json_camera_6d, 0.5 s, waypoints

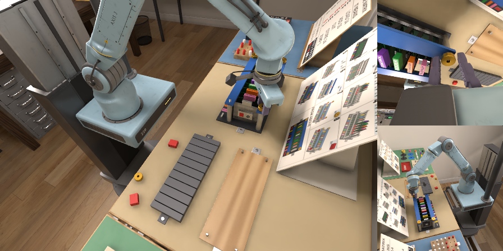R 216 -69 625, 12 64 76, 9 75 -65, 31. Base. Camera 567, -11 -64 -76
{"arm": {"position": [0.216, -0.069, 0.625], "rotation": [0.988, -0.149, -0.029, 0.094, 0.751, -0.654], "gripper": 0.031}, "base": [0.000, 0.000, 0.000]}

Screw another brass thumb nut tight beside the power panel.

{"arm": {"position": [0.203, -0.060, 0.619], "rotation": [0.350, -0.743, 0.571, 0.929, 0.197, -0.313], "gripper": 0.031}, "base": [0.000, 0.000, 0.000]}
